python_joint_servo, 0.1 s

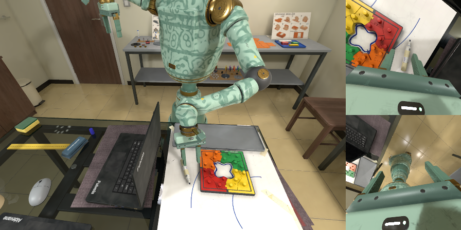R joints 121 39 -98 114 -103 110 -141, 386 -144 1207, 0 0 -100, 0 -100 0, 110. L joints 22 52 -39 94 57 -94 121, 429 443 833, 19 34 -92, 88 -48 0, 46. Torso joints 408. Base. Camera 734 708 1390, -49 -60 -63, -76 65 -3
right.servo_j([2.109, 0.672, -1.702, 1.990, -1.792, 1.916, -2.466])
right.gripper.move(0.110)
left.servo_j([0.377, 0.909, -0.680, 1.642, 0.992, -1.641, 2.111])
left.gripper.move(0.046)
torso.move(0.408)
base.move(0.000, 0.000, 0.000)

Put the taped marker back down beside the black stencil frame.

right.servo_j([2.110, 0.673, -1.702, 1.991, -1.792, 1.917, -2.467])
left.servo_j([0.281, 1.064, -0.647, 1.888, 1.095, -1.730, 2.260])
